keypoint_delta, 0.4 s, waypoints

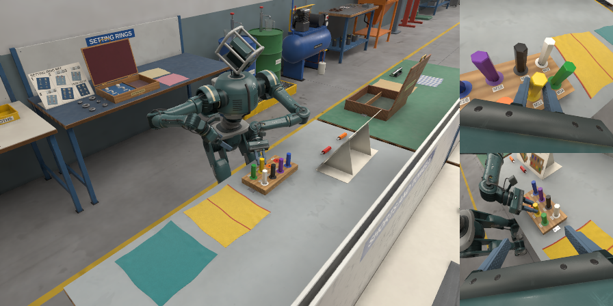R -50 790 1318, 65 71 29, 40 2 -92, 110. L 143 978 1406, 15 61 -78, -98 1 -18, 27. Base. Camera 1889, -2 54 84, 100 3 0

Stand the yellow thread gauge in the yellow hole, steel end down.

R500500500 L500503500481500496520500503 B500500500
